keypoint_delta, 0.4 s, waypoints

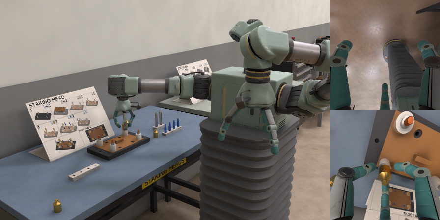R -230 618 1713, 0 100 0, -75 0 -67, 45, tips 0 -30 146, 26 15 146, -26 16 146. L 224 332 816, 0 100 0, -99 0 14, 142, tips 0 82 147, 71 -41 147, -71 -41 147. Base. Camera 698, -1 30 95, 100 2 0

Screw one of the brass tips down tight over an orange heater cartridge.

R500500500436501515565500486t500503500i497498500m503498500 L500500500500500500500500500 B500500500
